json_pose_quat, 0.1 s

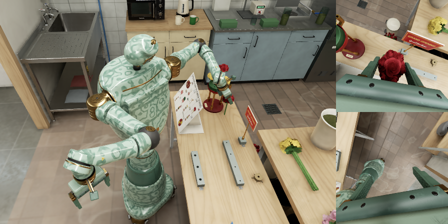R 332 -485 1312, 0 0 -100, 0 -100 0, 110. L 296 520 1140, 27 42 -87, 84 -54 0, 66. Base. Camera 790 -587 2118, -49 52 -70, 72 70 2
{"right": {"position": [0.332, -0.485, 1.312], "rotation": [0.000, 1.000, 0.000, -0.001], "gripper": 0.110}, "left": {"position": [0.296, 0.520, 1.140], "rotation": [0.123, -0.848, -0.464, -0.225], "gripper": 0.066}, "base": [0.000, 0.000, 0.000]}

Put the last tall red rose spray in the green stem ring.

{"right": {"position": [0.332, -0.485, 1.313]}, "left": {"position": [0.254, 0.552, 1.154], "rotation": [0.137, -0.814, -0.522, -0.215], "gripper": 0.064}}
